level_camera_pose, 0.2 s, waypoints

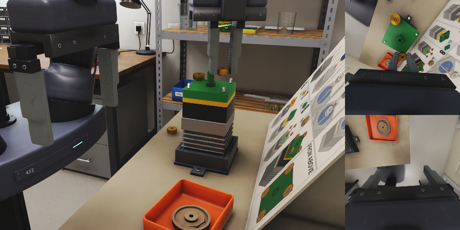R -105 124 323, 0 100 0, -37 0 -93, 110. L 83 110 495, 0 100 1, 99 0 10, 21. Camera 301, 0 37 93, 100 0 0
R474531331500600500463500407110 L521527374500600501599500510021

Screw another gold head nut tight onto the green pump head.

L522531373500600500598500519000
